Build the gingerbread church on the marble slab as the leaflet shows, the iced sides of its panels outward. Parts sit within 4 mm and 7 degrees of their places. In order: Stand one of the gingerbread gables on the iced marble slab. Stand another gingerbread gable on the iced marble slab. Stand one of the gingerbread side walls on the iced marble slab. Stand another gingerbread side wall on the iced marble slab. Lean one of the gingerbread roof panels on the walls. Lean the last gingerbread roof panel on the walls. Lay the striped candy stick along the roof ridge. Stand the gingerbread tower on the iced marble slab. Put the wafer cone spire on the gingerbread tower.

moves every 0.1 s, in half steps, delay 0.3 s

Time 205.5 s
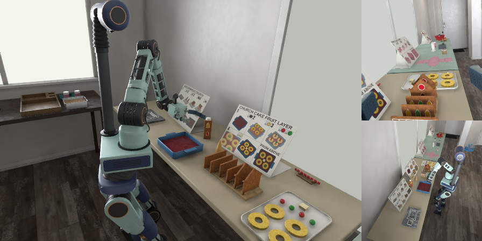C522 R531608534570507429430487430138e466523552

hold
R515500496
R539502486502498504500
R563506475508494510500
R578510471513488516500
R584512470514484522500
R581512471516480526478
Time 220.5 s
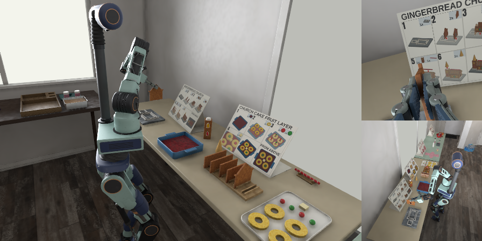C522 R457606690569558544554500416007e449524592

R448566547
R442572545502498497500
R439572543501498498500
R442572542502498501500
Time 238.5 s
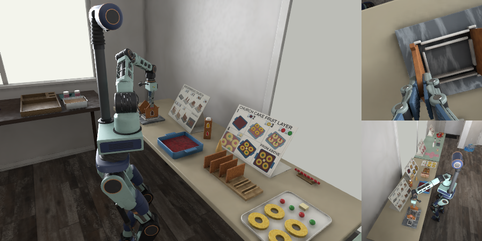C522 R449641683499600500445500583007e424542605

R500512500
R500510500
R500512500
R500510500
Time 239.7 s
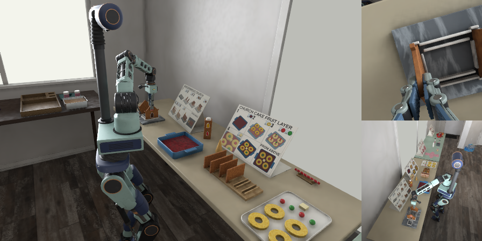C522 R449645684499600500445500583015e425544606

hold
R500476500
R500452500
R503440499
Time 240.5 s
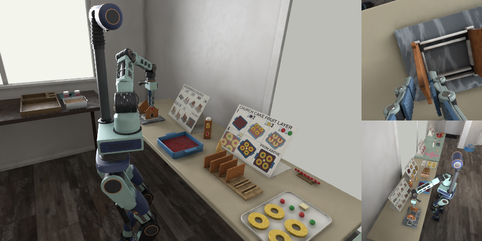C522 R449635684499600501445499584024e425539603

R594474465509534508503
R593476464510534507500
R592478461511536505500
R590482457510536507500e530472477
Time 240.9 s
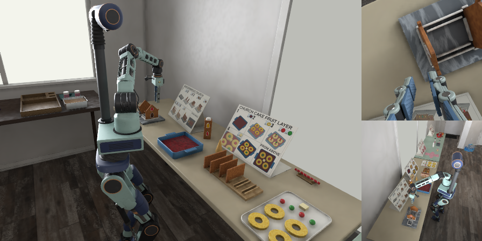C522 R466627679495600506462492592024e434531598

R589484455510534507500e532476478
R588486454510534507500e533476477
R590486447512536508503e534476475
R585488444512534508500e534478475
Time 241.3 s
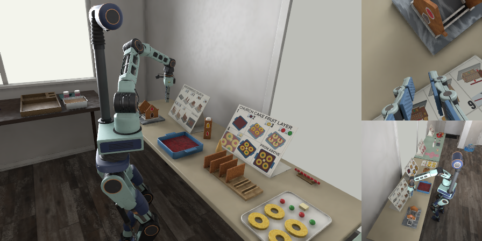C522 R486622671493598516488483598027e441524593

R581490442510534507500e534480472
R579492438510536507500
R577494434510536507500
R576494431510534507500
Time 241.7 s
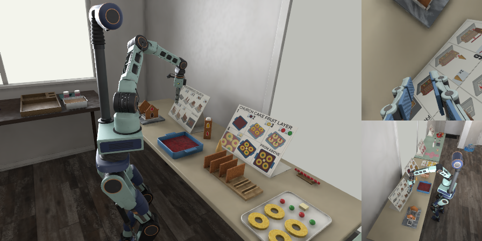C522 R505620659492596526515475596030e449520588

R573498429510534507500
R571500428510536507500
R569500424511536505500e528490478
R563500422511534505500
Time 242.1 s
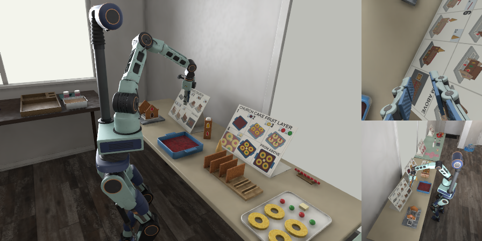C522 R522618645495593535541470586030e457516581

R562502421510534507500
R561506418510536507500
R558506416510536507500
R553506415510534507500
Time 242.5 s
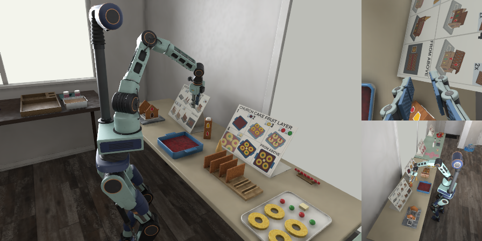C522 R537618629501590544564466569030e464514576

R552508414510534507500e531502483
R548510412510536507500e530504484
R546512408510536507500e532504481
R543512409510534507500
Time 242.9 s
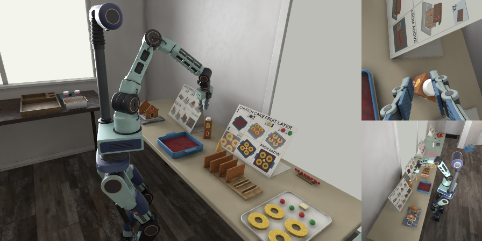C522 R550620610508587549581465547030e471513570

R539514408510534507500
R536514408508534506500
R534516405510536507500
R532516403510536507500e538514480
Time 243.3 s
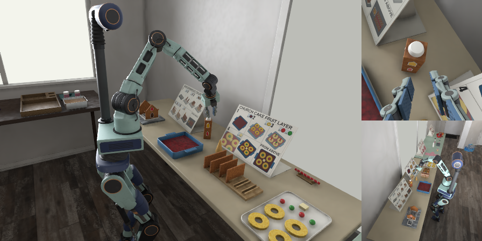C522 R561622590517583553592468521030e479514565

R530518404510536507500e540516481
R525520403510536507500e540516477
R524520402510536507500e541516472
R524520402510534507500e539518471
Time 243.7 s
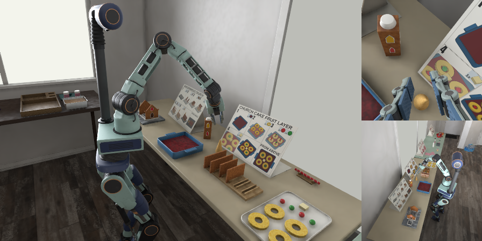C522 R569626569527580553596472493030e487517561

R522520401510534507500e540520467
R519522402510536507500e540522467
R518522400509536508500
R515524404509534508500
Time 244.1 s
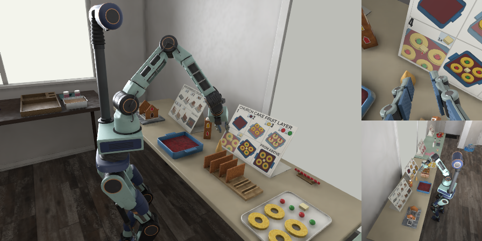C522 R574630548537578551592479466030e497521554

R515524401510536507500
R513526400508536506500
R513528400508536506500e537532460
R512530404508534506500e536536459
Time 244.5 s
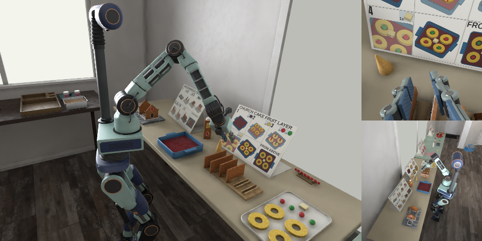C522 R578635526545576547581488442030e505526545

R510530408508530506500e532536457
R509526426507522505500
R508524450503514502500
R505514479500508500500
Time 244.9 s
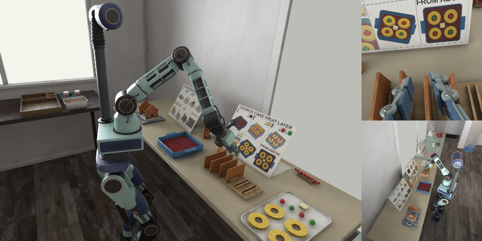C522 R581641505552576540563497423030e513534535

R502504494
hold
hold
R505516503499500502500
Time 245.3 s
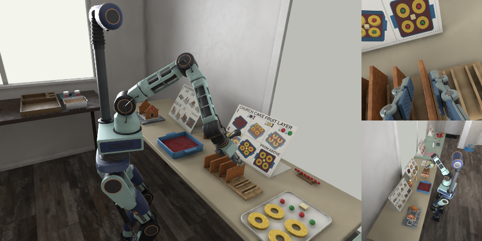C522 R583645496554576537556500417030e516537531

R513532506499502502490
R517540507
R517536507498500499500
R515530510
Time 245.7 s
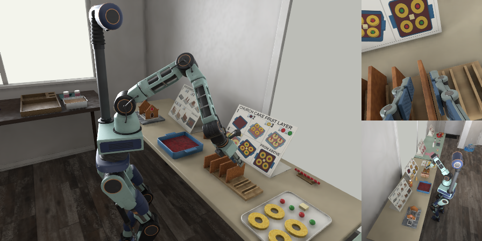C522 R583648496554576536556500417030e517539532

R512522508
R507512505
hold
hold
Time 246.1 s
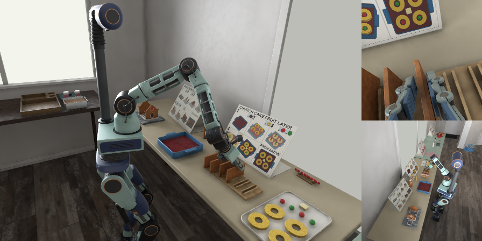C522 R587655498554576536556499417020e520544532

R500500500500500500480
hold
hold
hold
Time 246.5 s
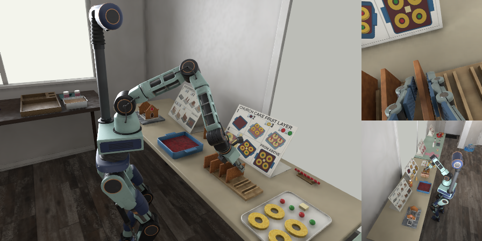C522 R587656498554576535556499417020e520544532

hold
hold
hold
hold
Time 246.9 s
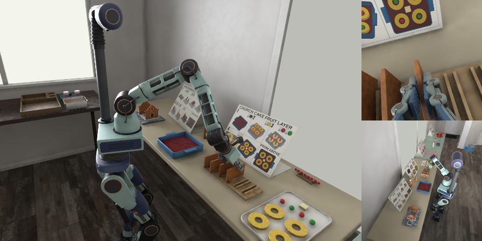C522 R587656498554576535556499417007e520544532

R500478500
R500456500500502500500
R499434502499508502500
R499424504498516503500e462446537
R503412514498522503500
R504408522498528503500
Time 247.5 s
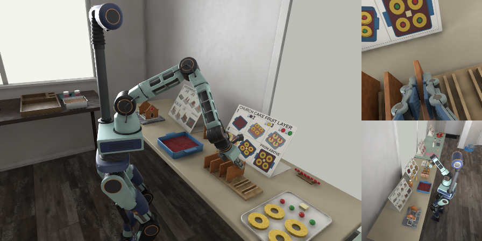C522 R587650498555576535554499416007e516538534

R503408534499530504500
R503418548499530504500
R505430564498530503500
R504440578498532503500e420464571
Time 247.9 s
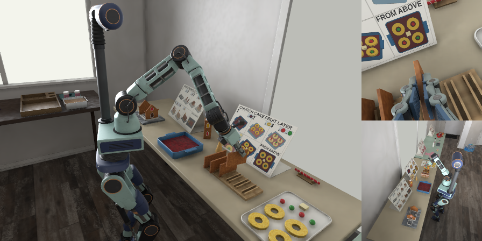C522 R588630502558578523538499408007e503524545

R502454586499532502500e427478574
R501468590501530503500e436492572
R499476589501528503500e442504574
R495482584500528500500e447518580
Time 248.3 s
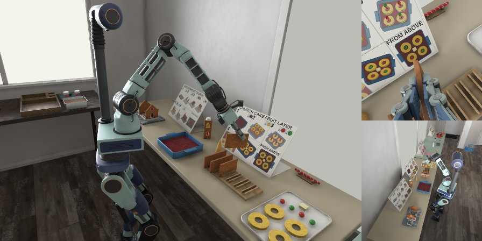C522 R588616517560580509516499401007e485515560

R494488569500522500500
R494494547500516500500
R497498522
hold
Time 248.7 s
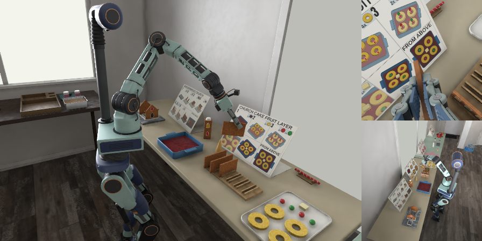C522 R587611536560580497495499400007e474518576

R500500500
hold
B500501500
B499502500
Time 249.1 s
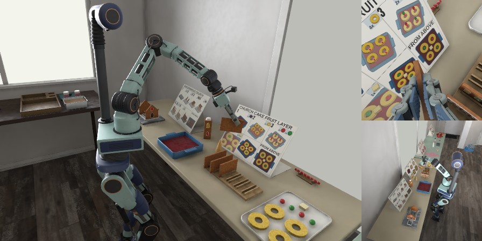C522 R586610540559580494490499401007e472520579

B497504500
B495506500
B493509500
R500500500 B491512500
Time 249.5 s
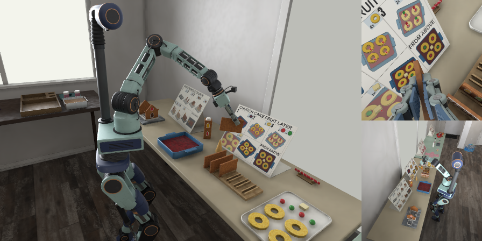C522 R586610541559580494490500400007e472520580

B489515500
B488517500
B486520501
B484522501
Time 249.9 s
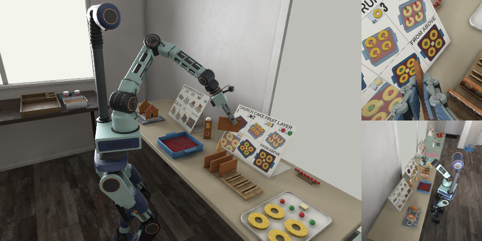C522 R582611544559580494490500400007e467520584

B482524500
B481526500
B479528500
B478530501
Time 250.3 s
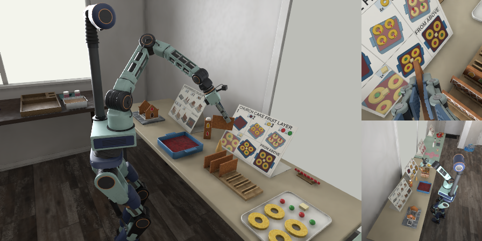C522 R573611551559580494490500400007e457520591

B476532501
B475533500
B474535500
B474536500
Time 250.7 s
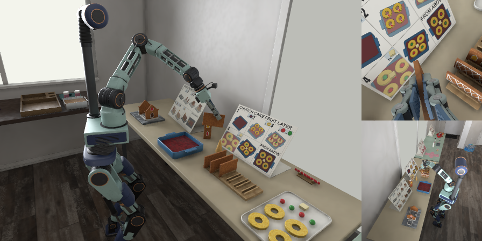C522 R560610560559580494490500400007e444520600

B473537501
B472537501
B471538501
B471540500
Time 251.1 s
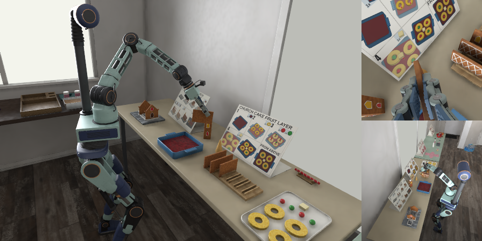C522 R545611572559580494490500400007e429520612

B471540500
B471540500
B471539501
B471539501
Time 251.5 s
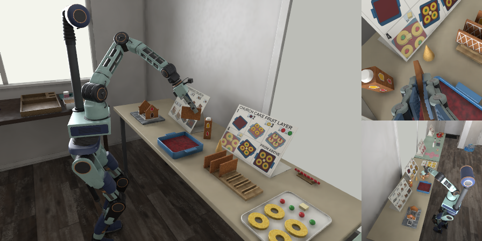C522 R528610585559580494491500400007e411520625

B471539501
B471539500
B472538500
B473537500
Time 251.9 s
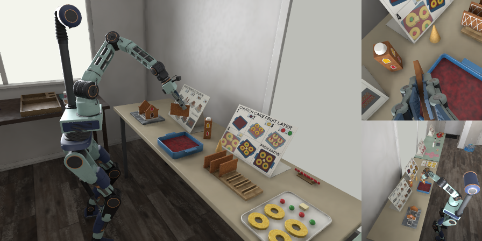C522 R510611598559580494491500400007e394520638

B474536501
B474534501
B475533501
B476532500
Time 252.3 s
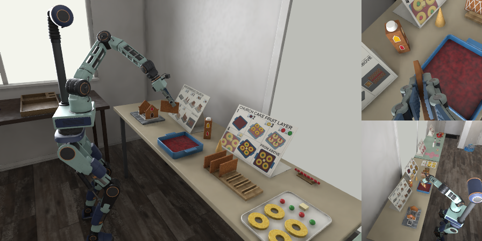C522 R494610610559580494491500400007e378520650

B478531500
B479528500
B481526501
B482524501
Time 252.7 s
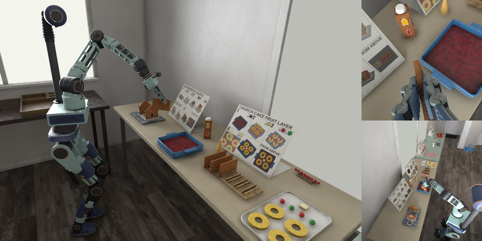C522 R479610621559580494491500400007e364520660

B484522500
B486519500
B488517500
B489515500
